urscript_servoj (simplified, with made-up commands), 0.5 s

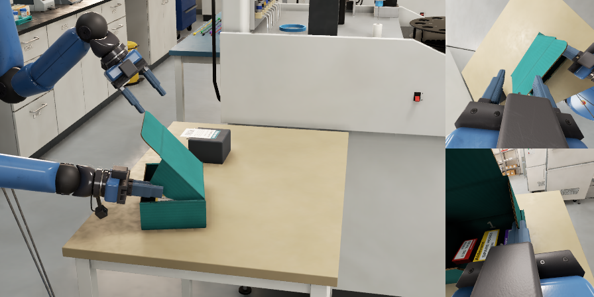R joints -38 -9 75 -104 -39 116, 503 -57 101, 98 0 -17, 0 -100 0, 2. L joints -27 0 129 -11 -94 -47, 489 58 296, 59 -8 -80, -76 -37 -53, 58. Torso joints 803. Base. Camera 590 -1428 746, 5 93 -37, 100 -6 -1
right: servoj([-0.6634, -0.1508, 1.3042, -1.8228, -0.6780, 2.0283])
right: rq_move(250)
left: servoj([-0.4654, 0.0058, 2.2452, -0.1930, -1.6325, -0.8210])
left: rq_move(97)
set_torso([0.803])
set_base([0.000, 0.000, 0.0000])

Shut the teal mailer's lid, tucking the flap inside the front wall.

right: servoj([-0.6659, -0.1493, 1.3002, -1.8295, -0.6843, 2.0354])
right: rq_move(255)
left: servoj([-0.3745, 0.1282, 2.0379, -0.1634, -1.7545, -1.2615])
set_base([0.000, 0.000, 0.0001])
